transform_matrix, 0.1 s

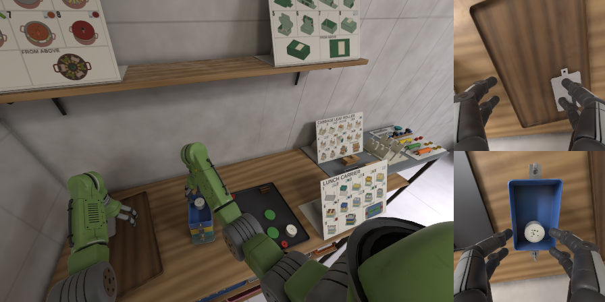R 582 -63 1040, 0 0 -100, 16 99 0, 59, tips 19 -34 147, 18 40 147, -18 43 147, -18 -46 147. L 589 290 999, 0 0 -100, 15 99 0, 106, tips 18 61 146, 18 -61 146, -18 -61 147, -18 61 147. Base. Camera 116 -25 1688, 72 -25 -65, -32 -95 0
right matrix: -0.988 0.156 0.004 0.582 0.156 0.988 0.000 -0.063 -0.004 0.001 -1.000 1.040; gripper: 0.059; thumb: 0.019 -0.034 0.147; index: 0.018 0.040 0.147; middle: -0.018 0.043 0.147; ring: -0.018 -0.046 0.147
left matrix: -0.988 0.154 -0.002 0.589 0.154 0.988 -0.005 0.290 0.001 -0.005 -1.000 0.999; gripper: 0.106; thumb: 0.018 0.061 0.146; index: 0.018 -0.061 0.146; middle: -0.018 -0.061 0.147; ring: -0.018 0.061 0.147
base: 0.000 0.000 0.000

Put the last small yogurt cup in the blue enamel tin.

right matrix: -0.988 0.157 -0.002 0.561 0.157 0.988 -0.001 -0.101 0.001 -0.001 -1.000 1.034; gripper: 0.052; thumb: 0.019 -0.034 0.146; index: 0.018 0.034 0.147; middle: -0.018 0.035 0.147; ring: -0.018 -0.035 0.147
left matrix: -0.988 0.154 -0.001 0.589 0.154 0.988 -0.003 0.290 0.000 -0.003 -1.000 1.000; thumb: 0.018 0.061 0.147; middle: -0.018 -0.060 0.147
